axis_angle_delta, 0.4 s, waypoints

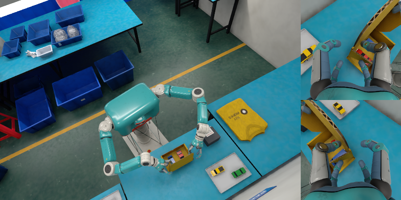R 583 -51 173, 50 49 -71, 3 -83 -55, 65, tips 0 -39 123, 39 0 123, 0 39 123, -38 0 123. L 613 153 171, 34 -61 -72, -26 -79 56, 66, tips 0 39 123, 39 0 123, 0 -40 123, -39 0 123. Base. Camera 819 -186 1522, -49 22 -84, 57 81 -12

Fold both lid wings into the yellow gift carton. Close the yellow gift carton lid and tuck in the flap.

right position: -1.9 1.7 -0.3; rotation: -0.39 -0.61 0.69 23.0; gripper: 6.6; thumb: 0.0 -0.1 0.0; index: 0.1 0.0 0.0; middle: 0.0 0.1 0.0; ring: -0.3 0.0 0.0
left position: -2.3 -1.1 -0.3; rotation: 0.20 -0.71 -0.68 23.3; gripper: 6.6; thumb: 0.0 0.0 0.0; index: 0.0 0.0 0.0; middle: 0.0 0.0 0.0; ring: -0.2 0.0 0.0
base: 0.0 0.0 0.0
